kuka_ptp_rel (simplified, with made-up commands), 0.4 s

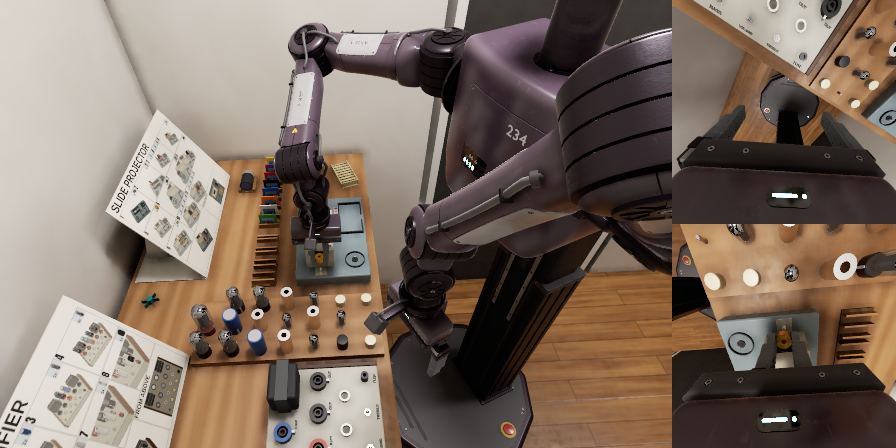R joints 81 58 -108 118 -69 -16 -100, 362 -226 100, 0 0 -100, 93 -36 0, 20. L joints 136 8 -143 136 -31 8 24, 305 97 197, 0 0 -100, 8 -100 0, 110. Torso joints 836. Base. Camera 540 369 864, -24 -64 -73, -92 40 -4

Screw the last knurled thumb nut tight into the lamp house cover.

R: PTP_REL {A1 -1.16, A2 -0.44, A3 -0.43, A4 -1.20, A5 1.32, A6 -0.78, A7 -0.97}
R: GRIP(10.7)
